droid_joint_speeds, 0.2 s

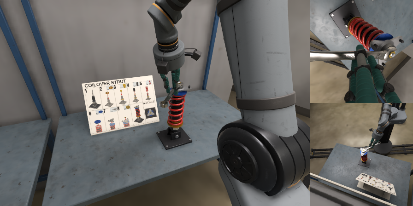R joints 43 -26 19 102 -38 55 -101, 547 -313 354, 15 -35 -92, 98 -6 18, 24. Torso joints 797. Base. Camera 153 137 646, 64 -57 -52, -66 -75 0

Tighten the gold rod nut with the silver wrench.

[-0.29, 0.19, 0.29, -0.48, -0.21, 0.53, 0.46, 0.90, 0.000, 0.000, 0.000, 0.00]
